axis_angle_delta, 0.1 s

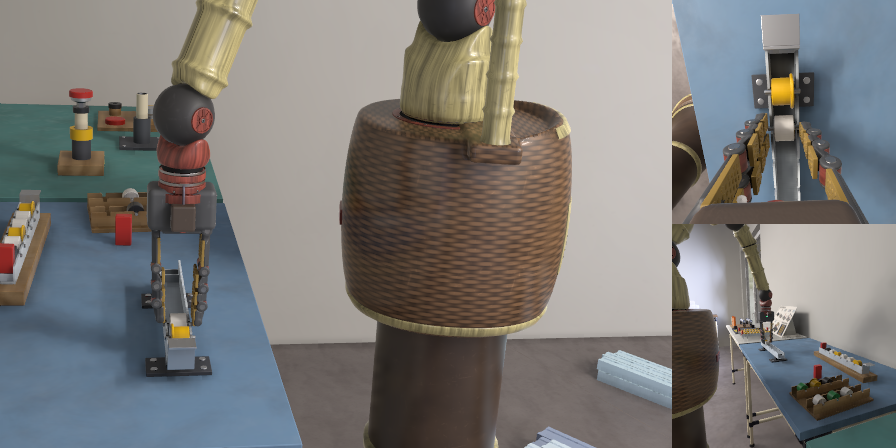R 427 412 76, 1 0 -100, 98 21 1, 37. Camera 229 1807 668, -1 -95 -31, -100 -1 7

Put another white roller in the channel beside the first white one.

position: 0.3 -0.9 2.1; rotation: -0.09 0.08 -0.99 1.0; gripper: 4.0
